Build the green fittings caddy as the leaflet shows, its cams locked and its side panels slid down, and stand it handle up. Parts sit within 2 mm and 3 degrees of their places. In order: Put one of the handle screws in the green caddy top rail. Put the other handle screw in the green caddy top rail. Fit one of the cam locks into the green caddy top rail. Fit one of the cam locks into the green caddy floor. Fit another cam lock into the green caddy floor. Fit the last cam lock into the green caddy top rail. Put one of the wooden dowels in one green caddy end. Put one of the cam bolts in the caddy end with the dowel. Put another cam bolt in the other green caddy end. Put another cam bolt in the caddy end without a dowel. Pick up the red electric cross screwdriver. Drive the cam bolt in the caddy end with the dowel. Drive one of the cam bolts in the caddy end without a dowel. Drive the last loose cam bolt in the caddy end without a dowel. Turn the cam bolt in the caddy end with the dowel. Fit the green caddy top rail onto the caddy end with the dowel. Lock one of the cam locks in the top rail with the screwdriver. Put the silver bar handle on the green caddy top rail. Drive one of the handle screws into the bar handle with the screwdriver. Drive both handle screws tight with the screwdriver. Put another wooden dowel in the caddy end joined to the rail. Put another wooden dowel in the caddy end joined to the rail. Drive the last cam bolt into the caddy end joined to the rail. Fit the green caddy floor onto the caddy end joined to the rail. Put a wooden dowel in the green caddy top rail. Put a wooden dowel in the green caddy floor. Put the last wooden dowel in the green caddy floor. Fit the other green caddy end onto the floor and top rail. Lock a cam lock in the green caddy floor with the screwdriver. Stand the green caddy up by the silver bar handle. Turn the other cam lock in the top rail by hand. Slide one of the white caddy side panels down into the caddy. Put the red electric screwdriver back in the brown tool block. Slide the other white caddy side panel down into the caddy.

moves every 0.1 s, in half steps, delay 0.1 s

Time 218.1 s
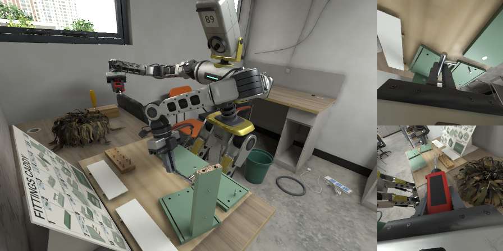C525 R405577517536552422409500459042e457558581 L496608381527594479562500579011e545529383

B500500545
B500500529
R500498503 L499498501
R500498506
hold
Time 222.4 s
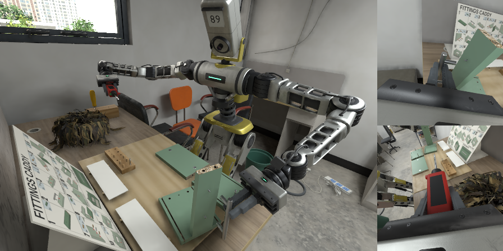C525 R404577500544552427414500448042e446558566 L528592327416535458455501589011e630547389

L484492521
L496498513499500501500
hold
hold
hold
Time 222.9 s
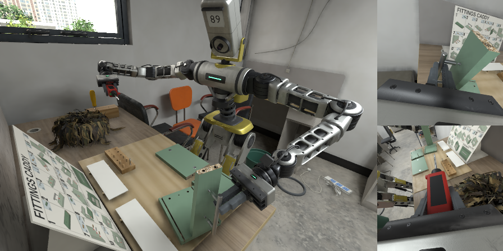C525 R404577500544552427414500448042e446558566 L524592330416534457454500589011e629549388

hold
hold
L499502501
L496502501501498499500
L496502504
L496498507
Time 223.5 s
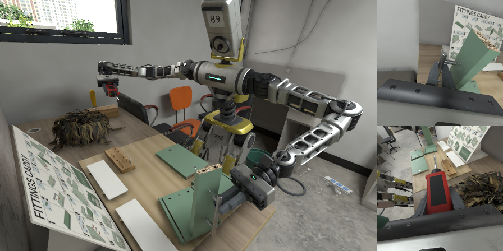C525 R404577500544552427414500448042e446558566 L524593330416534457454500589011e628549388

L497502508
L496500507
L496498507
L496498507
hold
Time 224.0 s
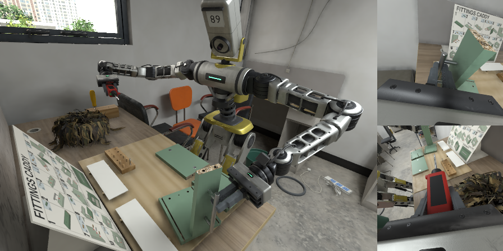C525 R404577500544552427414500448042e446558566 L523593332417534457454500589011e628549388

hold
hold
hold
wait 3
L499500501
hold
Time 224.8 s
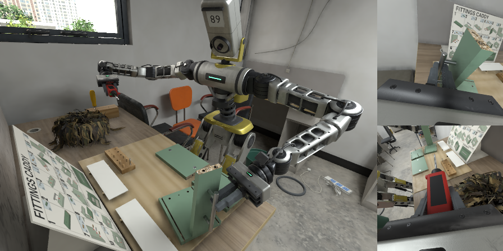C525 R404577500544552427414500448042e446558566 L523593332417534457454500589011e628549388

hold
hold
hold
hold
hold
hold
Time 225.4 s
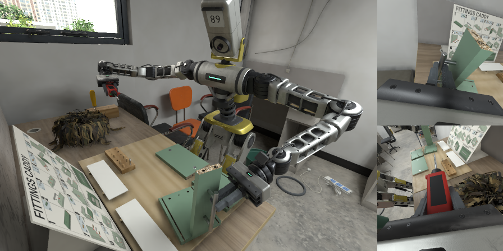C525 R404577500544552427414500448042e446558566 L523593332417534457454500589011e628549388

hold
R521494482499500504500
R547488460496500507500
R567484443494500511500
R576482434493500513500
R581480429493500513500
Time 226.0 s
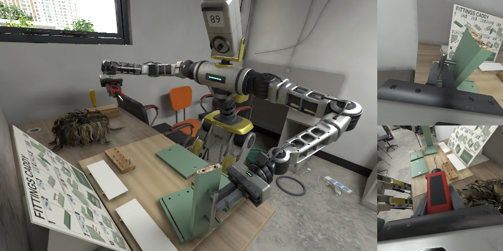C525 R413575492541553426414495449042e450552573 L523593332417534456454500589011e628549388

R583480427493500513500
R581484426493500513500
R579488426493500513500
R576492423491500511500
R573494420491502511500
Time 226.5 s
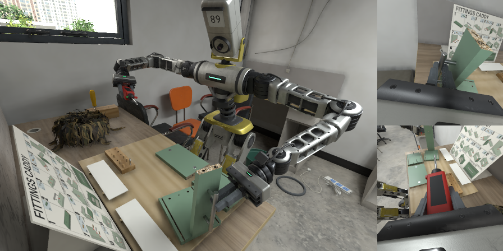C525 R434572472535553423416481449042e452540577 L523593332417534456454500589011e628549388

R569498416493502510500
R567502412494500511500
R565508409493500510500
R562512409493500510500
R560516407494500508500
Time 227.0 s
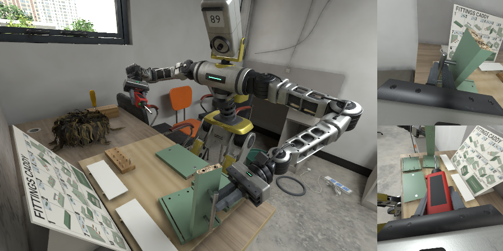C525 R453573450529552420418470451042e446564562 L523593332417534456454500589011e628549388

R558520407494502508500
R555522407494502508500
R555522407494500508500
R555524407496500507500
R555524407496500507500
